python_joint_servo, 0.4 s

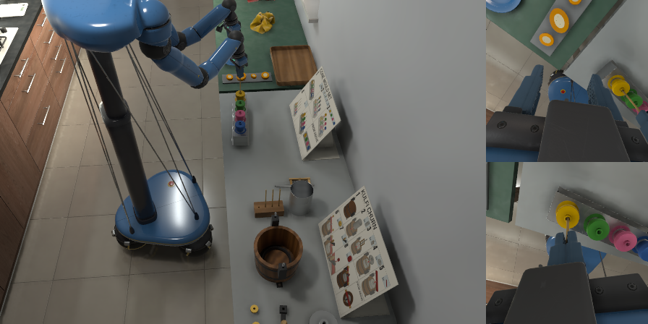R joints -35 31 71 -3 -96 24, 539 99 239, 10 1 -99, 20 -98 1, 4. L joints 10 25 90 0 -108 0, 590 307 295, 12 2 -99, 18 -98 0, 63. Torso joints 843. Base. Camera -139 -1566 1587, 25 61 -75, 92 -38 0
right.servo_j([-0.619, 0.537, 1.233, -0.047, -1.679, 0.410])
right.gripper.move(0.004)
left.servo_j([0.176, 0.440, 1.573, -0.002, -1.891, 0.002])
left.gripper.move(0.063)
torso.move(0.843)
base.move(0.000, 0.000, 0.000)

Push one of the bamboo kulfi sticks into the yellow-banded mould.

right.servo_j([-0.619, 0.539, 1.036, -0.047, -1.483, 0.419])
right.gripper.move(0.000)
